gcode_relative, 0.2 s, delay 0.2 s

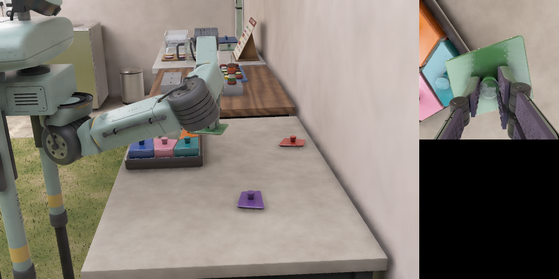R 571 239 958, 0 0 -100, 87 -49 0, 20. Base. Camera 625 -1129 1409, -4 94 -35, 100 3 -4

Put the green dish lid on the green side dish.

G91 G1 X-20.1 Y15.9 Z-0.2 A-0.1 B-0.1 C14.1 S0.0
